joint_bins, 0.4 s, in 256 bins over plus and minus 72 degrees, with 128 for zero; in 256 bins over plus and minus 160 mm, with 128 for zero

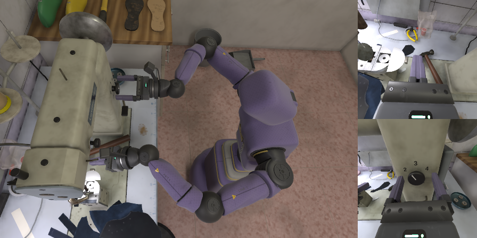R joints 127 41 -103 106 -163 64 -92, 566 -114 1002, 100 -1 0, -1 -100 8, 60. L joints 110 27 -90 75 34 -52 67, 641 103 914, 94 -1 -34, -1 -100 0, 0. Torso joints 154. Camera 450 293 1586, -10 -45 -89, -99 5 9

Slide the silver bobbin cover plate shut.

128 128 128 128 128 128 128 225 127 132 129 129 127 130 126 3 128
